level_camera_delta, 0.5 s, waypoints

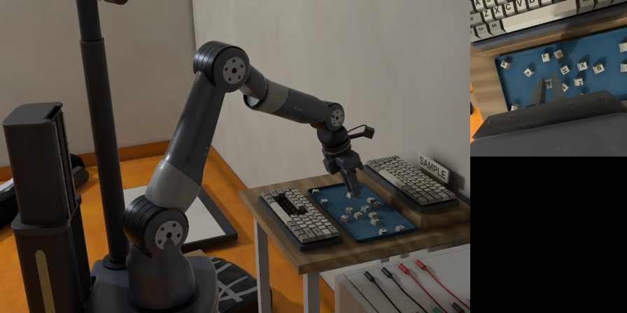R 257 765 1651, 32 94 13, 38 0 -92, 15. Camera 816, -2 37 93, 100 6 0

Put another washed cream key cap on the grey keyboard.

R391489459500509501497
